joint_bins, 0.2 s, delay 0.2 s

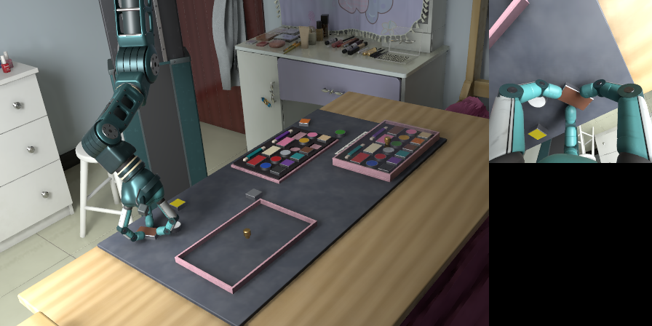R joints 25 9 72 41 -79 89, 424 -81 16, 0 0 -100, -52 -85 0, 33, tips 0 -24 136, 21 12 137, -22 13 137. Torso joints 820. Base. Camera 1492 -46 730, -87 16 -47, 23 97 -10

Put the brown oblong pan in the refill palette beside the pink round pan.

128 126 133 128 126 130 30 128 128 128 128 128 128 128 128 128 128 128 128 128
